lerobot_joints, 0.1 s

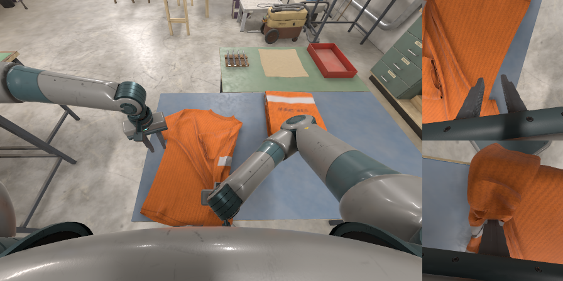R joints 59 11 -118 138 31 -106 131, 298 -31 824, 33 0 -95, -1 100 0, 0. L joints 92 47 -112 130 77 -73 105, 452 217 940, 0 0 -100, -35 94 0, 37. Torso joints 790. Base. Head 0 57. Camera 125 2 1501, 54 0 -84, 0 -100 0
{"right_j1.pos": 58.9, "right_j2.pos": 11.0, "right_j3.pos": -117.5, "right_j4.pos": 138.4, "right_j5.pos": 31.1, "right_j6.pos": -106.2, "right_j7.pos": 130.7, "right_grip.pos": 0, "left_j1.pos": 92.0, "left_j2.pos": 46.9, "left_j3.pos": -112.1, "left_j4.pos": 129.9, "left_j5.pos": 77.2, "left_j6.pos": -73.5, "left_j7.pos": 105.2, "left_grip.pos": 29, "t1.pos": 789.8, "forward.pos": 0.0, "left.pos": 0.0, "turn_left.pos": 0.0, "pan.pos": 0.0, "tilt.pos": 57.2}

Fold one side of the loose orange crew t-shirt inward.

{"right_j1.pos": 57.4, "right_j2.pos": 9.6, "right_j3.pos": -117.8, "right_j4.pos": 139.3, "right_j5.pos": 32.4, "right_j6.pos": -107.3, "right_j7.pos": 132.5, "right_grip.pos": 0, "left_j1.pos": 91.9, "left_j2.pos": 46.9, "left_j3.pos": -112.1, "left_j4.pos": 129.9, "left_j5.pos": 77.1, "left_j6.pos": -73.4, "left_j7.pos": 105.2, "left_grip.pos": 29, "t1.pos": 790.3, "forward.pos": 0.1, "left.pos": 0.0, "turn_left.pos": 0.0, "pan.pos": 0.0, "tilt.pos": 57.2}
